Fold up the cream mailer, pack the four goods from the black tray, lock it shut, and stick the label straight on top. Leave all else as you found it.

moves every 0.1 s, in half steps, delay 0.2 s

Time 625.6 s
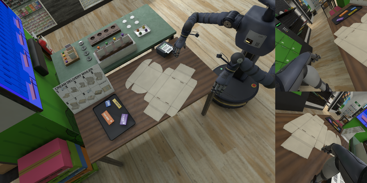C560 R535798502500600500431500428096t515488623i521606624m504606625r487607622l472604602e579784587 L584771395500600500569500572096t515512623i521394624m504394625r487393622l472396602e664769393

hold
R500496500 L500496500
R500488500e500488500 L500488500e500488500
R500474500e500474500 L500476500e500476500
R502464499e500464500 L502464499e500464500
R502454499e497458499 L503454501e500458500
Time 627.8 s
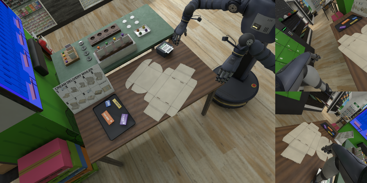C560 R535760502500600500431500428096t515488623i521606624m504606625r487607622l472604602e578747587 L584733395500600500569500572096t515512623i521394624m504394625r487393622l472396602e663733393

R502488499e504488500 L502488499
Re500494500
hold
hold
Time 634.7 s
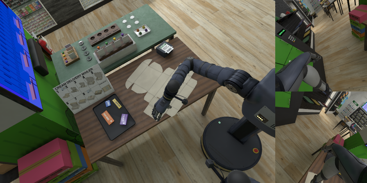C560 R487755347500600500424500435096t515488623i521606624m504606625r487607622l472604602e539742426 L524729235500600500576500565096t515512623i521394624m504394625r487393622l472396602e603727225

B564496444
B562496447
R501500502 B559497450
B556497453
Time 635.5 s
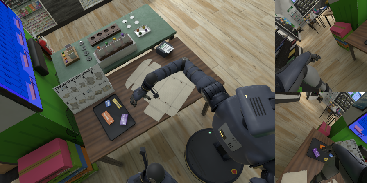C560 R452755370500600500406500465096t515488623i521606624m504606625r487607622l472604602e529742427 L450729252500600500594500535096t515512623i521394624m504394625r487393622l472396602e521727216

B540498468
L504498498 B536499471
B532499476
B529499479
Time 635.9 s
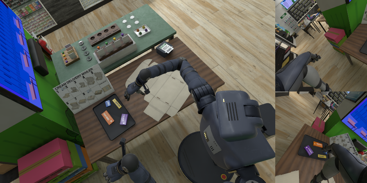C560 R442755381500600500403500477096t515488623i521606624m504606625r487607622l472604602e525742428 L425729265500600500597500523096t515512623i521394624m504394625r487393622l472396602e491727220

B525499482
R501498497 B520500486
R501498497 L504498498 B516500489
B512500491
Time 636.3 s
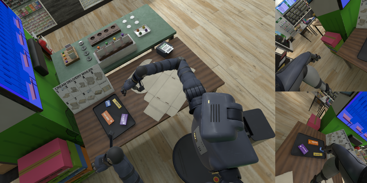C560 R436755389500600500401500485096t515488623i521606624m504606625r487607622l472604602e522742429 L410728274500600500599500515096t515512623i521394624m504394625r487393622l472396602e472727224

L504498498 B507500493
hold
B501500494
B500500487
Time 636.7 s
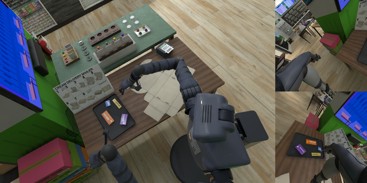C560 R432755391500600500401500487096t515488623i521606624m504606625r487607622l472604602e520741430 L403729277500600500599500513096t515512623i521394624m504394625r487393622l472396602e464727225

B500500479
R501502502 L499500503 B500500470
L500500504 B500500463
R502500504 B500500456
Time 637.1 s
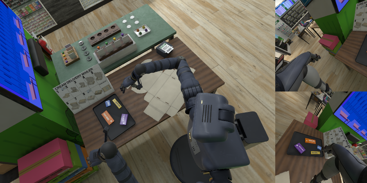C560 R436755394500600500400500491096t515488623i521606624m504606625r487607622l472604602e524741431 L403728281500600500600500510096t515512623i521394624m504394625r487393622l472396602e462727228

B500500449
B500500442
L501498502 B499500437
R503500501 B499500432
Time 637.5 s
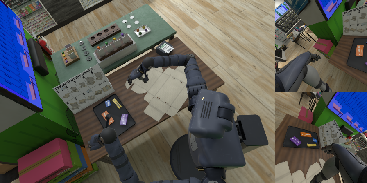C560 R449755410500600500400500504096t515488623i521606624m504606625r487607622l472604602e542742433 L402728302500600500600500496096t515512623i521394624m504394625r487393622l472396602e453727241

B500500427
L503500501 B500500424
B500500422
B499500420
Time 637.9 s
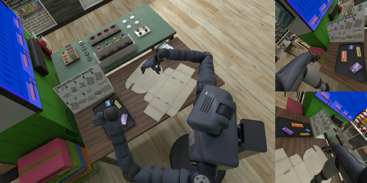C560 R475755429500600500403500524096t515488623i521606624m504606625r487607622l472604602e570742433 L406728333500600500597500476096t515512623i521394624m504394625r487393622l472396602e444727263

B499500418
B500500418
B500500420
B499500422
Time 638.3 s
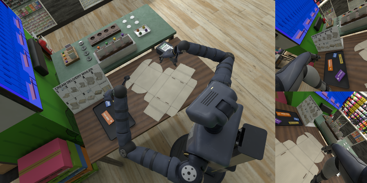C560 R509755445500600500412500547096t515488623i521606624m504606625r487607622l472604602e602742425 L419728369500600500588500453096t515512623i521394624m504394625r487393622l472396602e439727291

B499500425
B500500428
B500500433
B500500438
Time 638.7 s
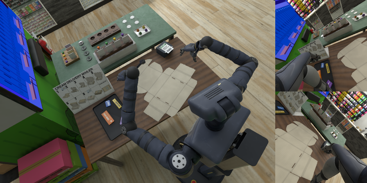C560 R545755451500600500425500567096t515488623i521606624m504606625r487607622l472604602e631742410 L440728399500600500575500433096t515512623i521394624m504394625r487393622l472396602e440727319

L497500499 B500500445
B499499451
R497498499 B499499459
B500499466
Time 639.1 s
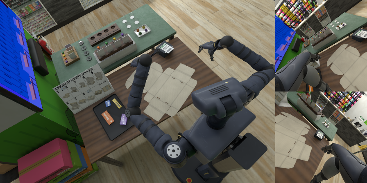C560 R575755451500600500440500580096t515488623i521606624m504606625r487607622l472604602e651742394 L461728419500600500560500420096t515512623i521394624m504394625r487393622l472396602e446727341

B500499474
L496500500 B500499483
R496500500 L495500498 B500499492
hold
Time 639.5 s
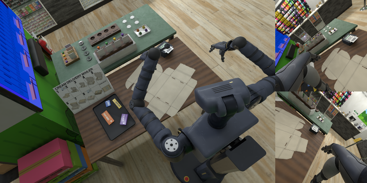C560 R592755447500600500449500586096t515488623i521606624m504606625r487607622l472604602e662742382 L476728429500600500551500414096t515512623i521394624m504394625r487393622l472396602e452727353

hold
L499500498
hold
hold
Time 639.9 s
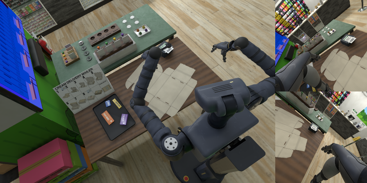C560 R593755447500600500450500587096t515488623i521606624m504606625r487607622l472604602e662741381 L476728430500600500550500414096t515512623i521394624m504394625r487393622l472396602e452727354

B500500500
R498500501
R496502505501502502500
R493506508500502504500
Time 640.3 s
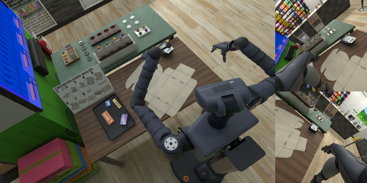C560 R593755447500600500450500587096t515488623i521606624m504606625r487607622l472604602e662741382 L476728429500600500550500414096t515512623i521394624m504394625r487393622l472396602e452727353

R489510513501502506500e492506506
R485514519501504506500e490512507
R482516521500506509500e489512508
R476518524501506511500e490514507
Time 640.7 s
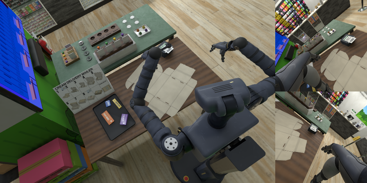C560 R590757449497600500451498587096t515488623i521606624m504606625r487607622l472604602e661742382 L476728429500600500550500414096t515512623i521394624m504394625r487393622l472396602e452727353

R472522528504506512500
R467524531502506512500
R464528535503506514500
R458530536505506513500e480516517
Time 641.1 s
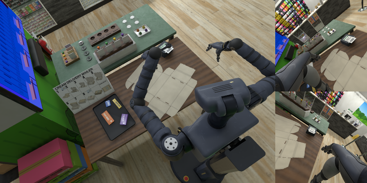C560 R584762456488599502456493590096t515488623i521606624m504606625r487607622l472604602e658745385 L476728429500600500550500414096t515512623i521394624m504394625r487393622l472396602e452727353

R453532536505504513500e479512520
R449532536506504515500e477512521
R444534536506504515500e475512522
R441534533507502512500e471508527
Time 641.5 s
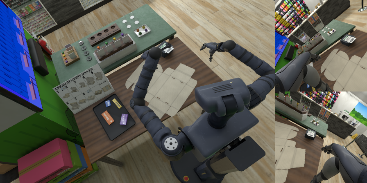C560 R575768463479598504460487591096t515488623i521606624m504606625r487607622l472604602e654747389 L476728429500600500550500414096t515512623i521394624m504394625r487393622l472396602e452727353

R437534531507500512500e471506527
R434534530509498513500e471504527
R433534526511498512500e469502527
R432532522512496510500e468498530
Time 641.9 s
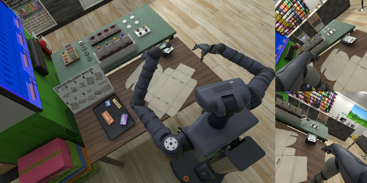C560 R559777472469595509462478590096t515488623i521606624m504606625r487607622l472604602e646749396 L476728429500600500550500414096t515512623i521394624m504394625r487393622l472396602e452727353

R431530518511492508500e467494531
R431528516511490508500e465492532
R435526514513490507500e467486531
R439526509514488504500e468486528
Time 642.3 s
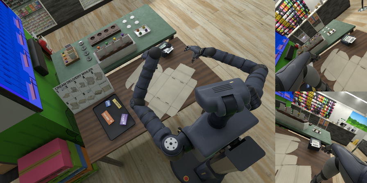C560 R546783476463592514460470587096t515488623i521606624m504606625r487607622l472604602e641749401 L476728429500600500550500414096t515512623i521394624m504394625r487393622l472396602e452727353

R443524507514484504500e468484528
R448522505513482502500e469480527
R456518503513484500500e470480525
R462516502512484498500e472476524
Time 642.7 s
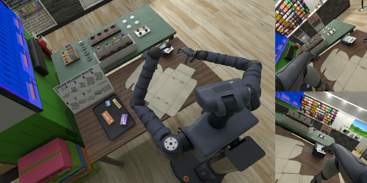C560 R531789478458589519450460577096t515488623i521606624m504606625r487607622l472604602e631744410 L476728429500600500550500414096t515512623i521394624m504394625r487393622l472396602e452727353

R467516502512482498500e472472524
R474514502512482496500e474474520
R482514500509482495500e478472518
R489512501508482494500e480472517
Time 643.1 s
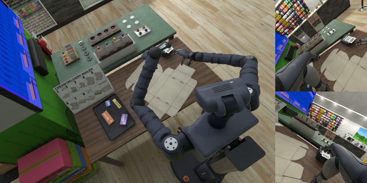C560 R523792479457588522440454566096t515488623i521606624m504606625r487607622l472604602e625739415 L476728429500600500550500414096t515512623i521394624m504394625r487393622l472396602e452727353

R493508504508484494500e484474513
R497508504508486494500e484474513
R502508504508486494500
R503506505505488493500
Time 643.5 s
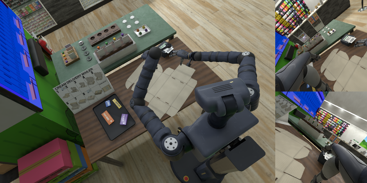C560 R522795480458588522431454556096t515488623i521606624m504606625r487607622l472604602e622734417 L476728429500600500550500414096t515512623i521394624m504394625r487393622l472396602e452727353

R505504504503490494500
R505502504503492494500
R505502502503494496500
R503500501501496497500
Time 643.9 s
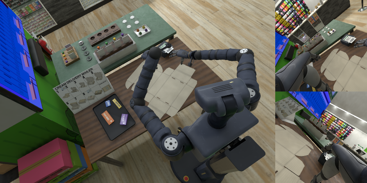C560 R523796481461589522424455548096t515488623i521606624m504606625r487607622l472604602e619729419 L476728429500600500550500414096t515512623i521394624m504394625r487393622l472396602e452727353

R504500503
hold
hold
hold
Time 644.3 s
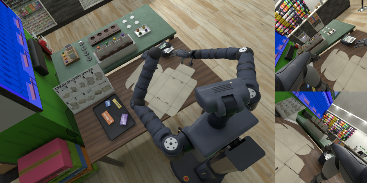C560 R523796481462590522422456545096t515488623i521606624m504606625r487607622l472604602e618727420 L476728429500600500550500414096t515512623i521394624m504394625r487393622l472396602e452727353

R497502499t500504501i500495501m500495500r500495500l500497502 L492524489504498503500t500499500i500501500r500504500l500503502e477508483
R496504500t500509501i500491501m500491500r500491500l500494504 L482552475507496505500t500492502i500504501m500502500r500506500l500504502e452520460
R493506499t500506502i500497501m500497500r500494500l500495503 L473582462511492508500t500498501i500502501m500503500r500503500l500502501e446546445
R493504499t500513502i500494501m500496500r500494500l500495503 L467600454515490510500t500492501i500509501m500511500r500508500l500505503e450568436
R493504499t500504500i500496500m500495500r500495500l500498501 L467606450515490512500t500488500i500514500m500512500r500512500l500505503
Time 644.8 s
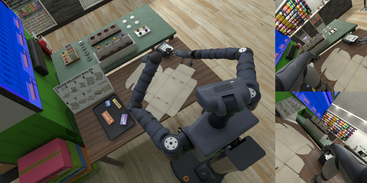C560 R523797481462590522422456546090t515495625i521599626m504600625r488599622l472599605e617728420 L473739425496600505553507416096t515507624i521397625m504396625r488398622l472399604e444732346

R496506500t500507499i500490499m500490500r500492500l501492503 L468606451515490510500t500488500m500512500r500512500l501506503
R496506502t500505499i500492499m500488500r500490500l501492503 L468606451515490510500t500490499i500510499m500512500r500512500l501509503
R496506502t500508499i500490500m500488500l500492502 L468608451515490512500t500489500i500512500m500512500r500512500l500511502
R494504501t500510500i500495500m500490500r500490500l500492501 L468608451515490512500t500487500i500513500m500512500r500512500l500510501e479552418
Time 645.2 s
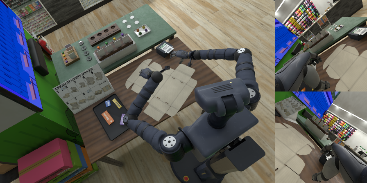C560 R522798481462590522422456546074t515503625i521591626m504592625r488592622l472593608e616729420 L466759416488598515558519421071t515495625i521411625m504409625r488411622l472405607e437745334

R495506498t500510500i500492500m500493500r500492500l500491500 L468606451515490510500t500488500i500512500m500512500r500512500l500513500e484544418
R496506500t500510500i500490500m500495500r500490500l500495500 L466606452515490510500t500490500i500512500m500512500r500512500l500513500e492542421
R494510501502500499500t500509500i500492500m500492500r500492500l500493500 L467608454515492510500t500491500i500511500m500512500r500512500l500513500e498542424
R485534506t500510500i500488500m500488500r500488500l500488500 L469612462512492510500t500491500i500511500m500512500r500511500l500512500e505538436
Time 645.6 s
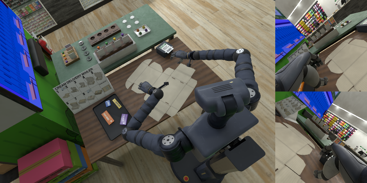C560 R520800482462590522422456546048t515516625i521579626m504579625r488579622l473581609e615730420 L457786404476594526562535430037t515480624i521429625m504427625r488428622l473424609e433759311

R480562508t500510500i500487500m500488500r500488500l500488500 L473610474509494509500t500490500i500505500m500505500r500505500l500505500e512534455
R482566509t500511500i500487500m500488500r500488500l500488500 L477594492505496506500t500496500i500505500m500506500r500504500l500505500e515526476
R489552506t500503499i500498499m500499499r500494500l500494500 L487572505t500496500l500504500
R497526504t501512497i500494498m500496499r500496500l500495500 L497538506t500497499m500501499l500503500
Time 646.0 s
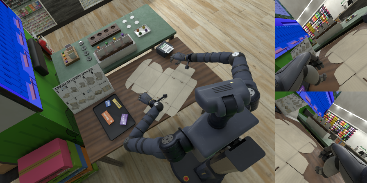C560 R517809483463590522422457545025t515527625i521566626m504567626r488566622l472569609e610736420 L451807399470590531562543435018t515470625i521438625m504437626r488438622l472434609e434765302

R500508500t500502500i500499500m500498500 Lt501488497i500505499m500503499
Rt501508498i500494499m500496500 Lt500498500i500501500m500501500
Rt501516494i500490497m500495498 L499498498t500494499i500503499m500503500
Rt500501500i500500501m500499500 Lt499504501i500497500m500499500
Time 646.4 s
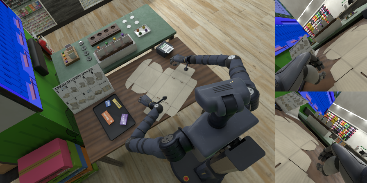C560 R516814483462590522422456545012t516535624i521560625m504562625r488560622l472562609e606742419 L450814400469590532562544435006t516463623i521443625m504441625r488440622l472438609e436768301

Rt500504499i500499500m500498500 Lm500499500
R500510500t499494502i500502501m500501501 L501512502i500497501
R497532499t499493503i500503501 L501534502
R496546497i500503501 L503546501
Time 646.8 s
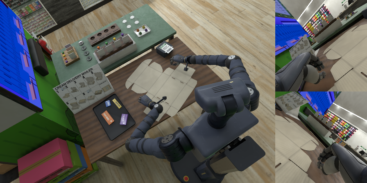C560 R516815483462590522422456545001t516542622i521556624m504559625r488560622l472562609e606743419 L450815400469590532562544435010t515465624i521440625m504441625r488440622l472438609e436768301

R498542496 L503542501
R501528497t500499500 L503528501
hold
hold
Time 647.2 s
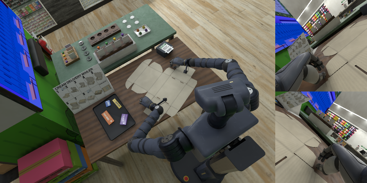C560 R516822483462590522422456545009t515536624i521559625m504560625r488560622l472562609e603748417 L450822400469590532562544435009t515465624i521440626m504441625r488440622l472438609e439771301

Rt500495501 Lt500504502
Lt501505502
R501506493t501494501 L506506499
R506506481500498500500 L519506497t501506502e504502507
R514506470500500500500t501493502 L523504492499502498500t501508502
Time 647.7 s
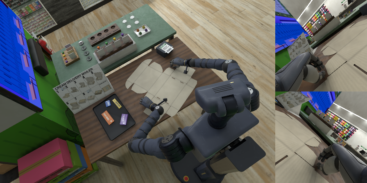C560 R516823483462590523422456545007t515537623i521559625m504560625r488560622l472562609e602749417 L451823400469590532562544435007t514462624i521440626m504441625r488440622l472438609e439772301

R519506467500506500500t501492502 L513504486499504498500t501510502
R524506460500508500500t501491503 L502504478500508500500t501510502
R527506452500508500500t501490503 L500506475500510500500t500510502
R529508444497510499500 L500506470498510501500t499510502
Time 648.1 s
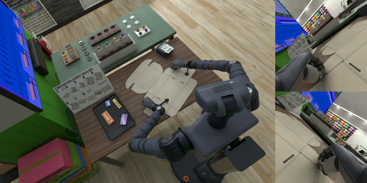C560 R519823477462590524424456547007t515538623i521559625m504560625r488560622l472562609e613753413 L454823398470590533561544434007t516462624i521440626m504441625r488440622l472438609e438771300

R532508440497512499500t501489502 L499506469497512499500t498511502
R535508434500512500500e559548440 L498506467497514499500
R538510430500514500500t502488502 L499508464498514501500t497511502
R537510429499514498500t502487503 L501508463500514500500
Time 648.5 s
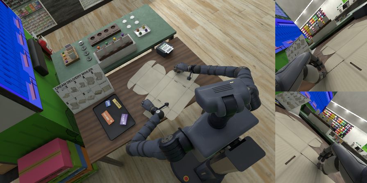C560 R524822467464590526427456552007t515538624i521559625m504560625r488560622l472562609e623760405 L454822393473590535556544430009t517464624i521440626m504441625r488440622l472438609e436769295

R538510426499514498500 L501508463499514498500t497511502
R538510426499516498500t501486503 L504508464497516499500t497512502
R535512425499516498500 L504508464498516501500t496512503
R533512426499514498500t500486503 L504508464498514501500e484476470
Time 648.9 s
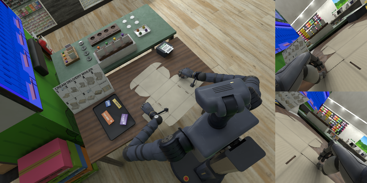C560 R532822452467590530433455559008t516536624i521559625m504560625r488560622l472562609e634768391 L454822386476590538548545425009t516464624i521440626m504441625r488440622l472438609e432765287

R532512429499512498500t500485503 L505508466497512499500t497513502
R531512434500512500500 L504508469497512499500
R528512438498512501500t500483503e525512440 L505510470499512498500
R526512441497512499500 L504510473500510500500t498513502
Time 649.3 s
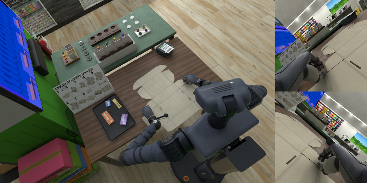C560 R540822437470590533439455566008t515537624i521559625m504560625r488560622l472562609e642773376 L455822379480590540540544420009t515464624i521440626m504441625r488440622l472438609e429761280

R521512450499510498500t500482503 L504508478498510501500
R514502470499506498500t500482503 L500500487t498514503
R507488496t500481503 L490484498
R499466519 L481462512
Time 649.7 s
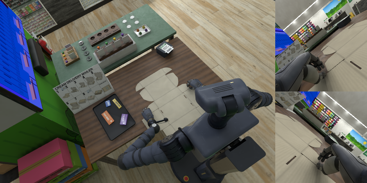C560 R545822425472589536445455570008t516537624i521559625m504560625r488560622l472562609e647775364 L456822374483589541533545417010t514465624i521440626m504441625r488440622l472438609e427757275

R493442531t499491501 L475440522500502500500t500505500
R493442526t499507499 L481444519t502492498
R497470511t499513498 L491470509t502489498
Rt500513498 Lt502491498
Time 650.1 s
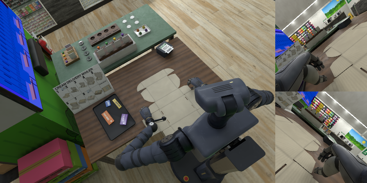C560 R545815428473590535446456571026t516519627i521559625m504560625r488560622l472562609e648772369 L453815376484590541532544416023t513478627i521440625m504441625r488440622l472438609e425753274

Lt501495499
Rt500504499
B496500500
B484500500
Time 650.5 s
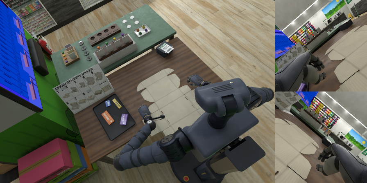C560 R545811429473590535446456571012t515532625i521559625m504560625r488560622l472562609e648771371 L452811377484590541532544416012t515467624i521440625m504441625r488440622l472438609e424751274

B469500500
B457500499
B450500499
B450500499
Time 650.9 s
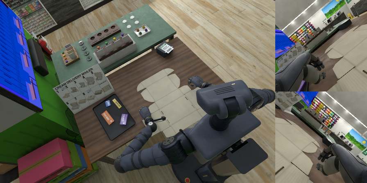C560 R547812424474590535445456572010t515534624i521559625m504560625r488560622l472562609e651771365 L455812372484590540532543416011t515466624i521440625m504441625r488440622l472438609e427751268

B457500499
B469500499
B485500500
hold
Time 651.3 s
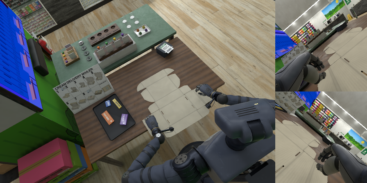C560 R560811403473590536446455571010t515534624i521559625m504560625r488560622l472562609e664771344 L467810351484590541532544416011t515466624i521440625m504441625r488440622l472438609e439751248

hold
hold
hold
hold
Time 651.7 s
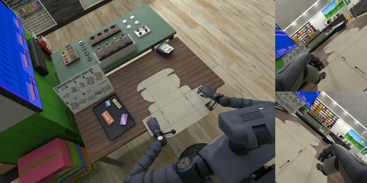C560 R561811402473590535446456572010t515534624i521559625m504560625r488560622l472562609e664771344 L468811351484590541532544416011t515466624i521440625m504441625r488440622l472438609e440751247

hold
L498502501
hold
hold
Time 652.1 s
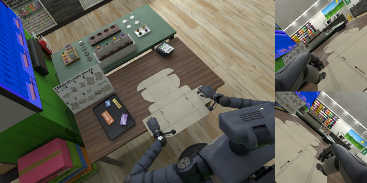C560 R561811402473590535446456571010t515534624i521559625m504560625r488560622l472562609e664771344 L468811350484590541532544416011t515466624i521440625m504441625r488440622l472438609e440751247

R493498517503488505500t500497500i500503500m500502500r500503500l500503500 L521498505497518504500t500499500i500501500l500501500
R483498541508474511500t500495500i500505500m500504500r500505500l500505500 L542500516494538505500t500501500r500501500
R475498563511460517500t500493500i500507500m500507500r500507500l500507500 L561500526489556508500t500496499i500503499m500501500l500501500
R470498577513452520500t500496500i500504500m500504500r500504500l500503500 L576500532485570510500t500498500i500502500m500502500r500502500l500502500
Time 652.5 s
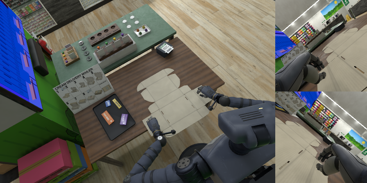C560 R560811403471589535444454569012t515534624i521560625m504560625r488561622l472563609e664770345 L469811351485590541527544414011t515466624i521440626m504441625r488440622l472438609e439751247

R470496584515448524500t500492500i500508500m500508500r500508500l500507500 L586498534485578510500t500495499i500503499m500501500e478456575
R469496582515448524500t500496500i500504500m500504500r500503500l500504500 L587498533487578509500t500499500i500501500m500502500r500502500e480440603
R470498572514448518500t500490500i500510500m500510500r500510500l500510500 L583498533487576509500t500496499i500502500e488428624
R471504561513446511500t500497500i500503500m500503500r500502500l500503500 L583500533485574510500t500500501i500500501m500502500l500501500e502410646
